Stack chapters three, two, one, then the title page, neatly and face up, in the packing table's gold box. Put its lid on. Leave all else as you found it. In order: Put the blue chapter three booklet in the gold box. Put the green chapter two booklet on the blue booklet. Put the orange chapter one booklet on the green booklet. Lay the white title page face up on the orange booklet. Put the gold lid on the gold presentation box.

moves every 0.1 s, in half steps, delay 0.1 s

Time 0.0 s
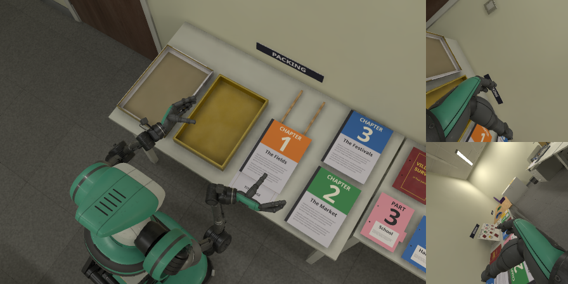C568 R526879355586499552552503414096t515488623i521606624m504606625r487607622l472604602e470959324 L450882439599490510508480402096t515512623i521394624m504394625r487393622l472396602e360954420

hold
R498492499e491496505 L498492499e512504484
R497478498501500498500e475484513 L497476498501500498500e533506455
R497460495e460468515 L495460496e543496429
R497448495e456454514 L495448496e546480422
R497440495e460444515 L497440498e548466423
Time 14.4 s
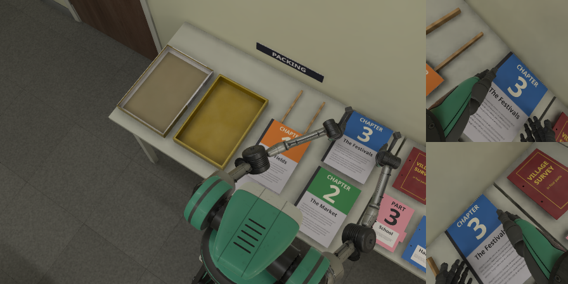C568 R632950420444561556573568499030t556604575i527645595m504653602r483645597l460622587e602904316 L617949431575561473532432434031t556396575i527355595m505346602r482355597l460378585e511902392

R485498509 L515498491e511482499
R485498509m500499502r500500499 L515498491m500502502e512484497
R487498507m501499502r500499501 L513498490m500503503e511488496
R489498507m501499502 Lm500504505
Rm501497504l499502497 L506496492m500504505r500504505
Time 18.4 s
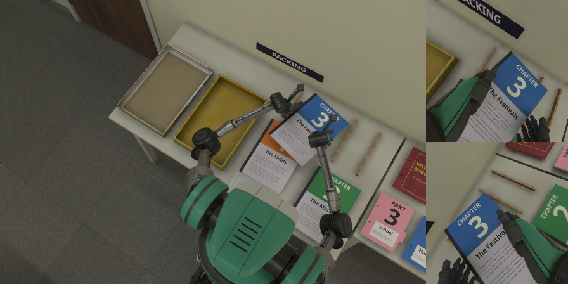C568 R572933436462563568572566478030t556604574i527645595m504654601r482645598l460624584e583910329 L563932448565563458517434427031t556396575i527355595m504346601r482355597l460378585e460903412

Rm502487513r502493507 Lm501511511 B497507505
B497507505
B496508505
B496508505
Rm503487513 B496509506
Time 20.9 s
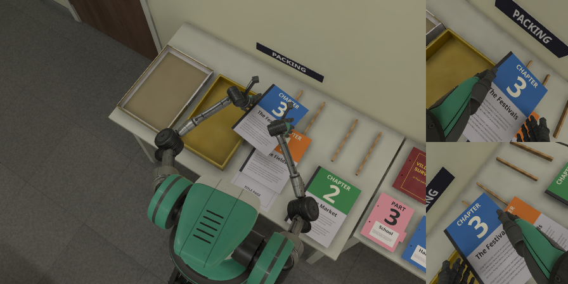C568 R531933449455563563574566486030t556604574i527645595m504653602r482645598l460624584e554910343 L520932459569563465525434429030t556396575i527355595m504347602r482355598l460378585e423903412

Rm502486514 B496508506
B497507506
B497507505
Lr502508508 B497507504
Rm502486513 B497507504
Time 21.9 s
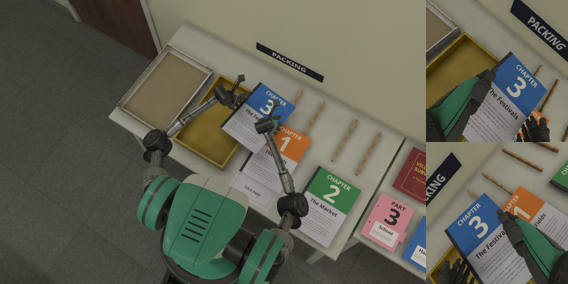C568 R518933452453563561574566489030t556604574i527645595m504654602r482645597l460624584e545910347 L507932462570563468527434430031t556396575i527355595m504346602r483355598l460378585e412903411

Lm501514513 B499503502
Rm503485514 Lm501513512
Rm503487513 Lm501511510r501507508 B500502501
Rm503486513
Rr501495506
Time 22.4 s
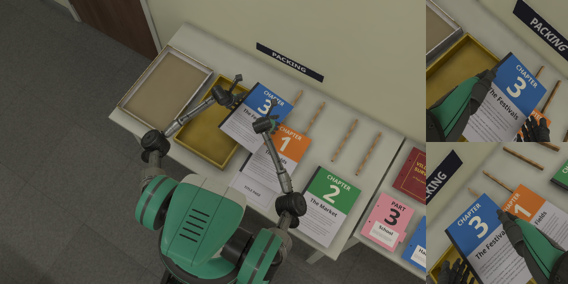C568 R516933452453563561574566489030t556604574i527645595m504654602r482645598l460624584e544910348 L505932462571563468528434430030t556396575i527355595m504347602r483355598l460378585e410903411

Lr501506507 B499500500
Rm503485513 B499501501
Rr501495505 Lr502507508 B498503502
Rr501494506 Lm502512512r502508508 B498504503
Rm502485514r501495505 B498505503
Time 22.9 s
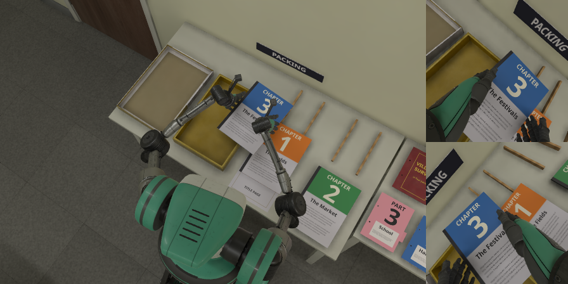C568 R515933452452563561574566489030t556604574i527645595m505653601r482645598l460624584e543910348 L504932462571563468528434430031t556396575i527355595m504346601r482355597l460378585e409903411

Lr502507507 B498506504
Rm502485514 Lr502507506 B497506504
Lr502508507 B497507505
B497508505
B496509506
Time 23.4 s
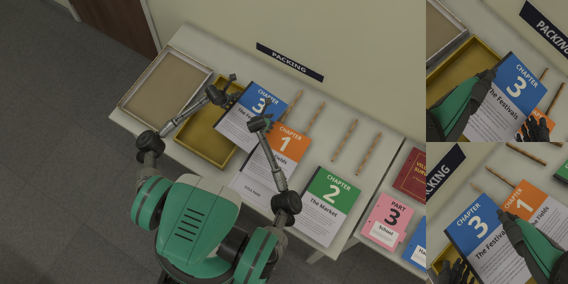C568 R509933453451563560574566490030t556604574i527645595m505653601r483645597l460624584e539910349 L498932463571563469529434431031t556396575i527355595m505346601r482355597l460378585e404903410

Lm501513513r502507507 B496509506
B496509507
Rm502485515 B496509507
Lr501507508 B495510507
B495510506
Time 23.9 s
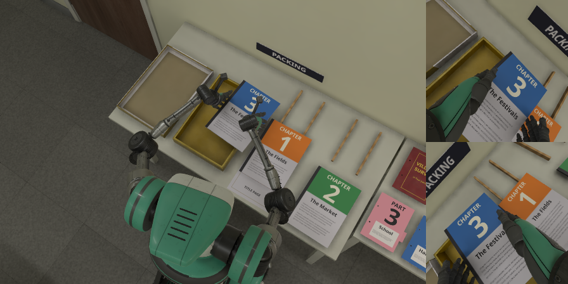C568 R500933455450563559575566492030t556604574i527645595m505654601r483645597l460624584e533910352 L489932464572563471531434431031t556396575i527355595m504346602r483355597l460378585e396903409

Rm502485514r500495505 B496510507
Rm502486514 Lr501508509 B496510507
B496510507
Rm502486513 Lm502514513 B495510506
Lr502508508 B496509506
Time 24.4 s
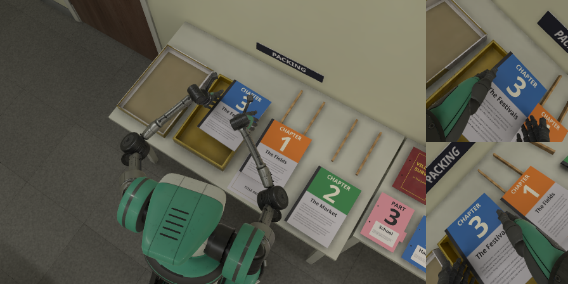C568 R490933456448563558575566494031t556604574i527645595m504654601r482645597l460624584e524910354 L479932466573563473532434432031t556396575i527355595m504346602r482355598l460378585e386903408

Rr501495506 Lr502507507 B496509506
Rm502485514 Lr502507507 B496508506
Rm502484515 B496508505
B497507505
Rm503484514 B498506504
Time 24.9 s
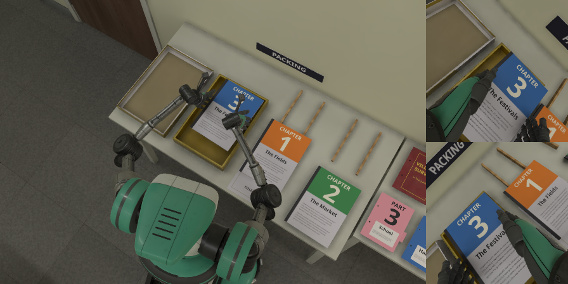C568 R483933457447563557575566496031t556604574i527645595m504654601r482645597l460624584e520910355 L471932466573563474534434433030t556396575i527355595m505347602r482356598l460378585e381903407

Lm501512512 B498505504
Rm503484514r501495505 B498504503
Lm501512512 B498503502
Rm503484515 Lm501513512 B499503502
Rr501495505 Lm501512511
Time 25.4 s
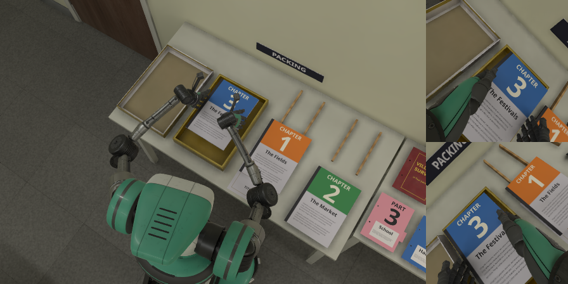C568 R478933458447563556575566496030t556604574i527645595m504653602r482645598l460624584e516910356 L466932466573563475535434433031t556396575i527355595m504346602r482355597l460378585e377903406

Lr501507507
Lm501513512
hold
hold
hold
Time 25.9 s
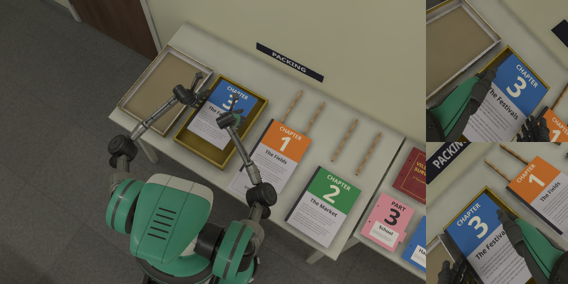C568 R478933458447563556575566497030t556604574i527645595m504653602r482645598l460624584e516910357 L466932467573563476535434433030t556396575i527355595m504347602r482355597l460378585e376903406

R486496505503496505500 L513500490r502507507
R489504504r501496505 L512508491496504492500
R492516501503496502500 L511520493m502512512
R493538499503494502500 L507540495495502491500
R494554501 L507558495
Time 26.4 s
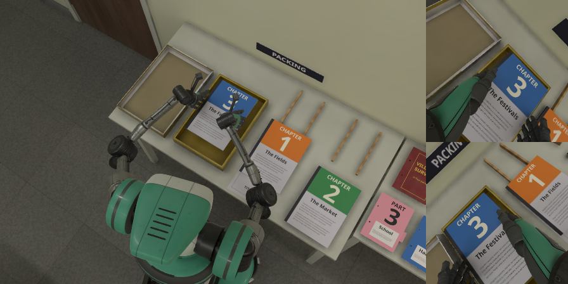C568 R478935458447564556576565497030t556604574i527645595m505653603r483644598l460624584e516911356 L465934467574563475534434434030t556396575i527355595m504347602r482356598l460378585e376904405

R494560501m502485513 L507562495
R494552501m502486512 L507554495
R493538499r500497503 L507540495m501510509
R493524499m501488510 L507526495
R493512502502500501500r500499500 L508512493500500497500m501509508
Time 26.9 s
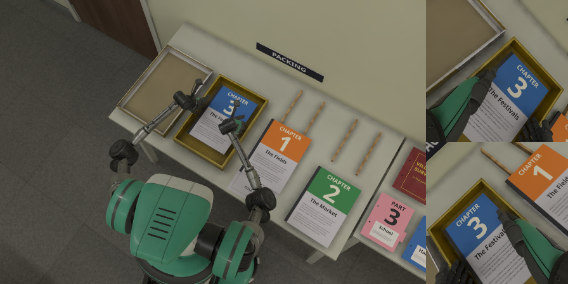C568 R479949457446564555576565498029t556604574i527645595m505650605r483642601l460624585e515916353 L464948467575561474533432435029t556396575i527355595m505349604r483358600l460378585e376909403

R495504503500500500500r500498501 L509504495500498500500m501508507r501504504
R495502503498502496500r500500499 L508502496502498504500r501503503
R496502505497504495500 L508504499503496505500m501506506
R496502505497504495500m501491508r500503498 L507504501503496505500m501504505r501501502
R498500503498504496500m501493506r500503498 L506502499503498502500m501503504r501500501
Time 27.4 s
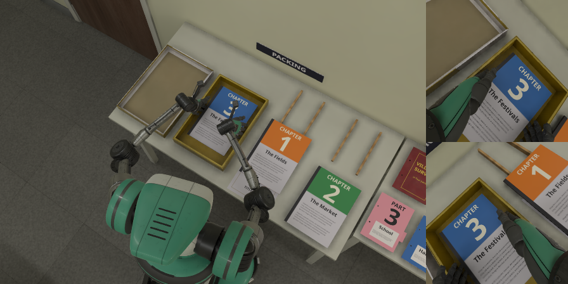C568 R479952457451568555578562493027t556604574i527645595m505647608r483641600l460624585e513914355 L465951468573565479539435434028t556396575i527355595m505351607r483359602l460378585e377909403

Rm501495505r500502498 Lm500504504r500499500
Lm500502502r500498498
Rm501496504r500501499 L501498498498500499500m500502501r499497496
Rm501497503 Lm500501501r499500499
Rm501499501 Lm500503502
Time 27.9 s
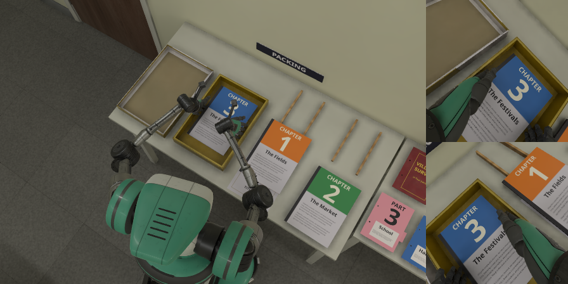C568 R479952458453569555579561491027t556604574i527645595m505646610r483645598l460624585e512914355 L465951468572566480540437434029t556396575i527355595m505350606r483356600l460378585e378909403

Rm501501500 Lm499501501r500498498
Rm500502498
Rm500502498 Lm499498498r500496495
Rm500503496
Rm499505494 L500500500m500498498r499498497
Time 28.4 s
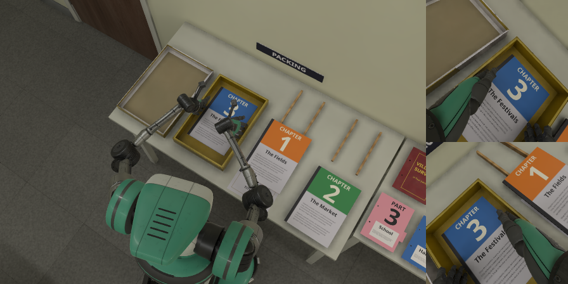C568 R479952458453569555579561492027t556604574i527645595m506647610r483645598l460624585e512914355 L465951468572566480540436434029t556396575i527355595m505350605r483356599l460378585e378909403

Lm500498498
Rm499505494 Lm500498498r500498498
Lm500498498r500497496
Lr500498497
L500498500
R500490500 L500490500
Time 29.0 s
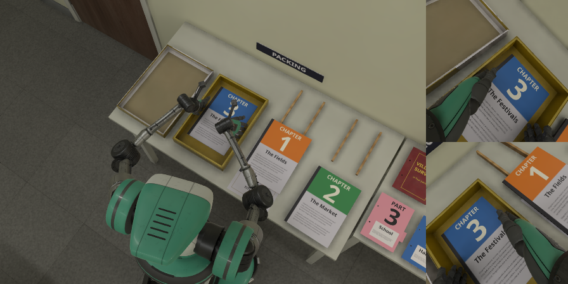C568 R479952458453569555579561492028t556604574i527645595m505649607r483645598l460624585e512914355 L465951468572566480539436434031t556396575i527355595m505346602r482354596l460378585e378909403

R500478500 L500476500m500501500r500501501
R500454500e510482510 L498454499
R502436497 L500434497
R515424491500496500500 L513422490500498500500e500472516
R534426483499492502500 L532422479500496500500
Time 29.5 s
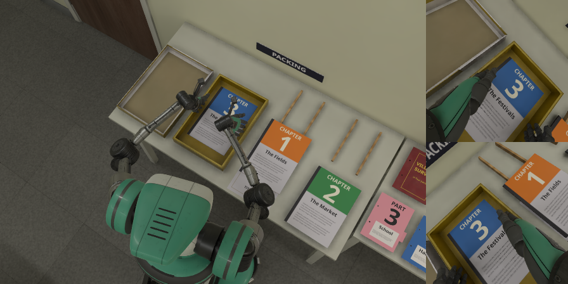C568 R479941458453569555579561492028t556604574i527645595m504649607r483645598l460624585e515910357 L466940468573566480540436434030t556396575i527355595m505347602r482355597l460378585e377905405

R562448470500488503500 L554448463498492499500
R586476461501484506500 L573476453500490497500
R597496457502482507500 L583494446498488496500
R599498455502480507500e575510439 L584496444498486496500
R596496456502480504500 L583498443498486496500
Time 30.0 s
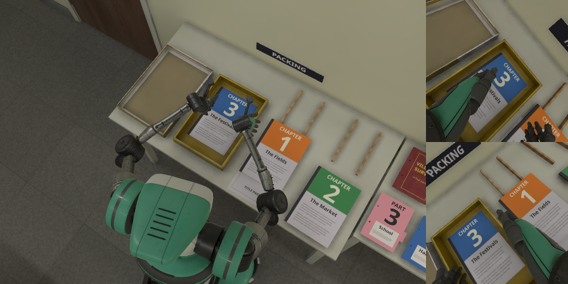C568 R496932450445567550577563501028t556604574i527645595m504649607r483645598l460624585e528912349 L480931458575564485544435438030t556396575i527355595m505347602r482355597l460378585e385905406

R596494456502480504500 L583496443500488497500
R596496456503482505500 L580498443498488499500
R597496457502482507500 L580498446498486496500e562502495
R589498461502482504500 L575498449498488496500
R574498467500486503500 L564496456500490497500
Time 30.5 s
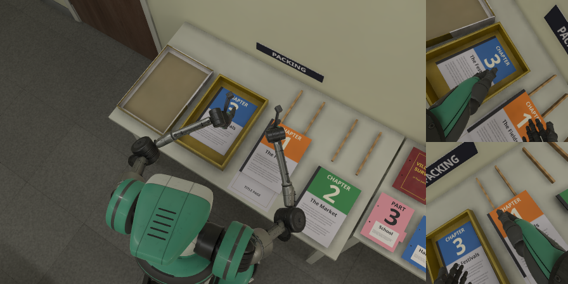C568 R523931436433562540572567517028t556604574i527645595m504649607r483645598l460624585e545912331 L504931443578562495550433445030t556396575i527355595m505347602r482355597l460378585e403907405

R553496475500490503500 L545498469498492499500
R532498485500494503500 L528500481
R515498494500496500500 L512498491
R504500498
hold
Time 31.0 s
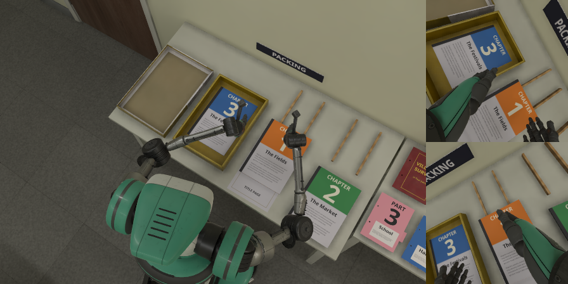C568 R533931431429561535570568523028t556604574i527645595m504649607r483645598l460624585e548912327 L513930437579561498551432448030t556396575i527355595m505347602r482355597l460378585e410907403

hold
R500498500
B498496495
B493488485
B487479473
L507498491 B481472463
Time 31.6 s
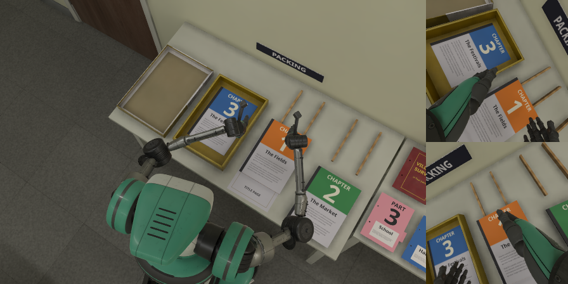C568 R536931429430562536571568521028t556604574i527645595m504649607r483645598l460624585e550911324 L516930435579561496550432447030t556396575i527355595m505347602r482355597l460378585e413907402

B477466454
R502498494 B474462449
B473460446
B473460446
B475462449
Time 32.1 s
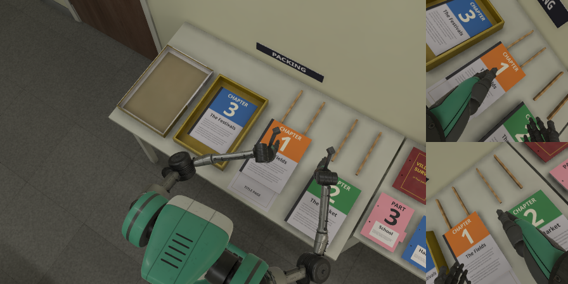C568 R567931391437561548573568510028t556604574i527645595m504649607r483645598l460624585e562911286 L548930400577561483541432439030t556396575i527355595m505347602r482355597l460378585e440907386

B478467455
B482473463
B487480472
B493488484
hold
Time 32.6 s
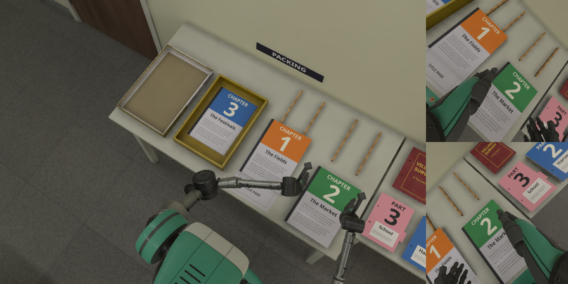C568 R588930353445561557573568499028t556604574i527645595m504649607r483645598l460624585e567911251 L571930365574561472531432433030t556396575i527355595m505347602r482355597l460378585e462907368

hold
hold
hold
hold
hold
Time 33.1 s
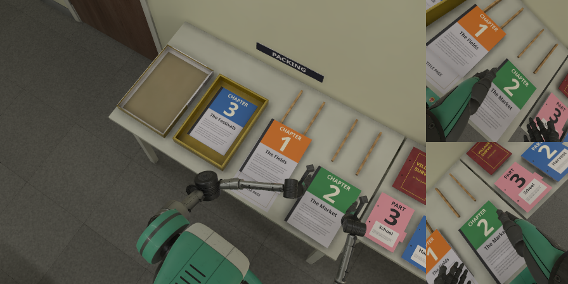C568 R589931352445561557574568498028t556604574i527645595m504649607r483645598l460624585e567911249 L572930364574561471530432433030t556396575i527355595m505347602r482355597l460378585e463907367

hold
hold
R499510502 L500510500
R498522499 L502522501
R498544499 L504544501
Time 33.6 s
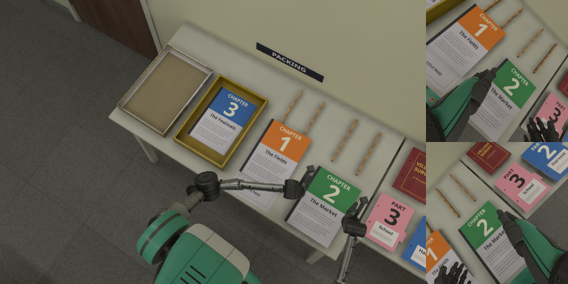C568 R589931352445561557574568498028t556604574i527645595m504649607r483645598l460624585e567912249 L572931364574561471530432433030t556396575i527355595m505347602r482355597l460378585e463907367

R497560500 L506560502
R496566502 L504566501
R496558502 L501558498
R497542500 L501542498
R496528502 L502528497
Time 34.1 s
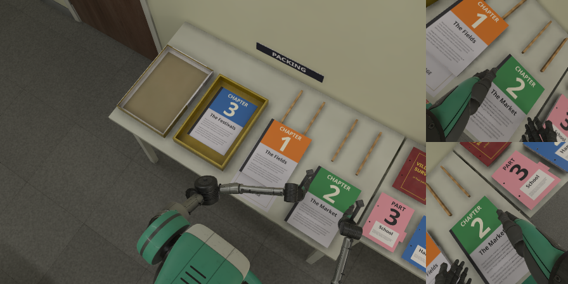C568 R589946352445561557573568498028t556604574i527645595m504649607r483645598l460624585e564916247 L573945364574561471530432433030t556396575i527355595m505347602r482355597l460378585e462913364

R495512503 L505514497
R491504505m500503496 L507504495
R487500507m500503495 L511498493
R484500510m500503495 L513498490m500501502e512492497
R485498509m500503496 L514498488m500501502
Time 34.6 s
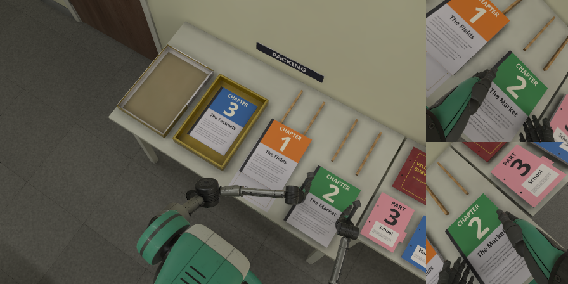C568 R587949353446562557574567497030t556604574i527645595m504653603r483645598l460624585e563918248 L575949363573562472531432433031t556396575i527355595m504345599r482354596l460378585e464913362

R485498509m500502497r500501499 L513498490m500503504r500502503
Rm500500498 Lm501503504
Rm500499500r500499501 Lm501504505r501504505
Rm500498500 L505498494m501505506
Rm500499500 Lm501505507
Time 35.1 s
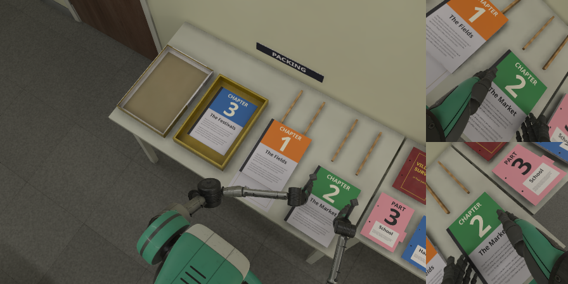C568 R586949354447562557574567496032t556604574i527645595m504657597r482648594l460624585e563918248 L576949362573563472532433433033t556396575i527355595m504342596r482351593l460378585e465912362

Rm501499499r500497504 Lm501506507r501506507
Rm501495504r501495506 Lm501507508r501507508
Rm501493507 L504496495r501507508
R493488505m502494507r501494507 L505486494m501507508
R492474504m502495507r502493508 L505472494m501507509r501507507
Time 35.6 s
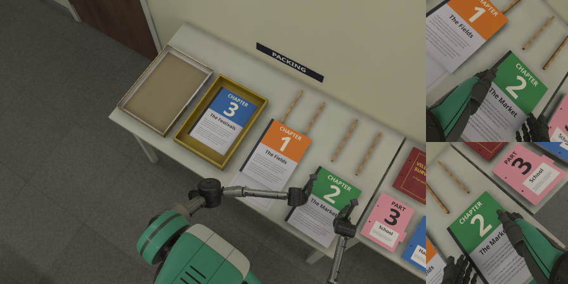C568 R586949354446562557574567496032t556604574i527645595m503657594r481649592l460624585e563918248 L576950362573563472532433433031t556396575i527355595m504345599r482354596l460378585e465912362

R491450505m502494508r502491510 L505448494m501508509r501507507
R488430509503500502500m502494509r502490511 L501428498m501507508r501507507
R471422528503502502500m502493509 L488420516498506496500r501507507
R451430550503504502500m502493509r502490511 L469430539498510496500r501507508e470478538
R432456571503506502500m502492510r502490511 L452454561497512495500m501506506e450486545
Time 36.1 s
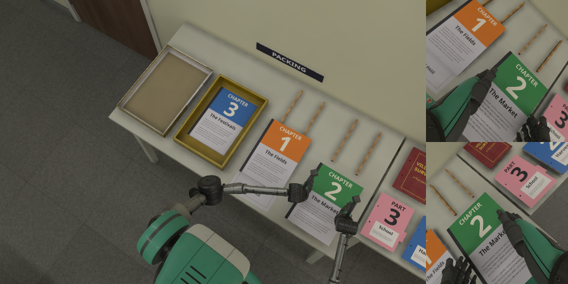C568 R583935356448563558574566494032t556604574i527645595m504656597r482647594l460624585e565914254 L573935365572563472531434432031t556396575i527355595m504345601r482355597l460378585e463907367

R421482585502508504500m502491510r502490511 L444480575497514495500e435498541
R415496589503508505500m501493508r501491509 L438496579497516495500m501507507e430504534
R415498589505508504500r501491509 L438498579497516495500m501509509e430502531
R417498587505510504500r501491510 L440498577497514495500m502509510e433498527
R415498589505510504500m502494507r502491510 L440498577498514496500m502509510
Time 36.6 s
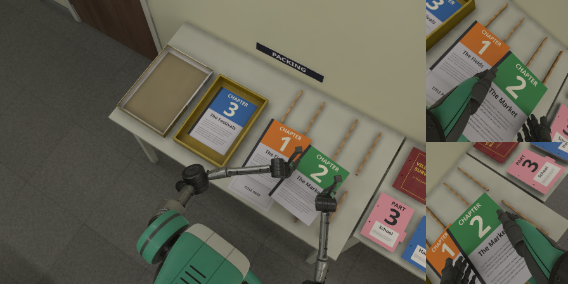C568 R568932375453563562574566488031t556604574i527645595m504655599r482646596l460624585e560913268 L558932385569563465525433430031t556396575i527355595m504345600r482354596l460378585e450907375

R415496589505510504500e458484574 L440498577498514496500r501508509
R415498589506510502500m502493508r502490510e453480573 L441498576497514495500m502510510r502509509
R423496582506508502500m502492509e451478566 L446498569497514495500r502508508
R431496573505506504500r502490511e452478559 L456498560498512493500
R445496554505504504500m502491510r502490511e467480543 L469498539497510495500r501508508
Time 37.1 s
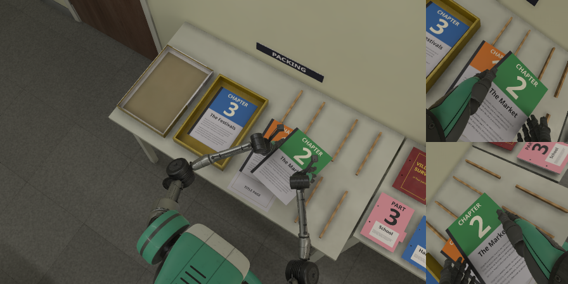C568 R550933396460563566573566480031t556604574i527645595m504655600r482646596l460624585e549909287 L541932407565563458518433428031t556396575i527355595m504346601r482355597l460378585e435904380

R462496536506504505500r502489511e480484525 L484498520m501510510
R476494522m502491510e491492511 L498496503
L506496492497504495500
Rm502491509
R488494509r502491509 Lm502510511
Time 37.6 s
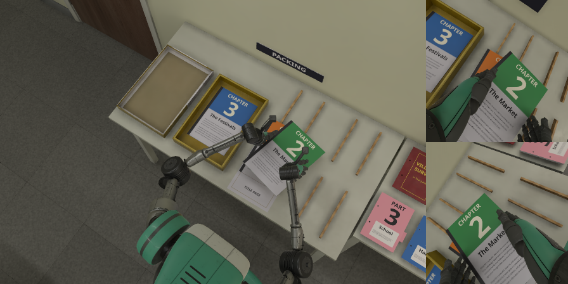C568 R544933403463563568571566477031t556604574i527645595m504654601r482645598l460624585e545905293 L535933414564563456516434427031t556396575i527355595m504346601r482355597l460378585e432903381

hold
Lm502511511
hold
hold
Rr502491508
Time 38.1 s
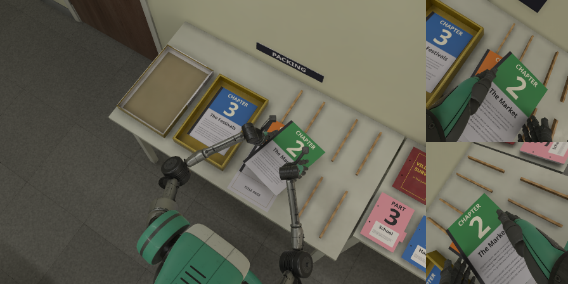C568 R544933403463563568571566477030t556604574i527645595m505654601r482645598l460624585e545905293 L535932415564563456516434427031t556396575i527355595m504346601r482355597l460378585e432903381

Rm501491509 B501506504
Lr502508508 B505517513
Rm501491510r502491509 B509532525
Rr502490510 B511544535
R478500518503496502500 B513554542
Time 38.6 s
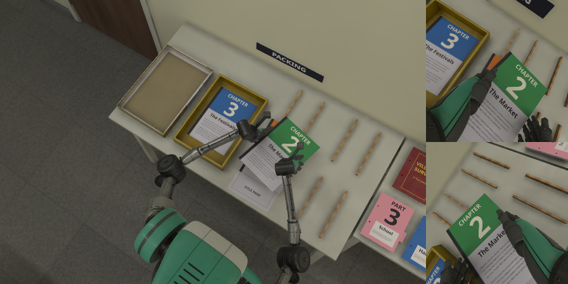C568 R536932410460563567572567480031t556604574i527645595m504654601r483645597l460624585e540905302 L527932422565564459519434427031t556396575i527355595m504346602r483355598l460378585e424903386

Rm502491509r502490510 B514559545
Rm502492508 B514559546
Rm502492508r501491509 B513555543
Rm502490509 B512547538
Rr501491509 Lr501507508 B509537529
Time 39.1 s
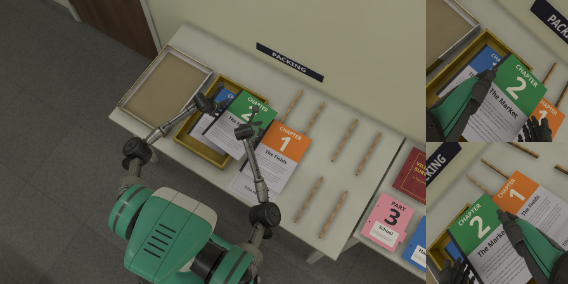C568 R493933447451564559575566491031t556604574i527645595m504654601r482644598l460624585e516905340 L482933457571563470530434431031t556396575i527355595m504346602r483355598l460378585e388903404

Rm502490510 B506523519
Rm502490511r502492508 Lm502511511
Rm502489511 Lr501507507
Rm502490510
hold
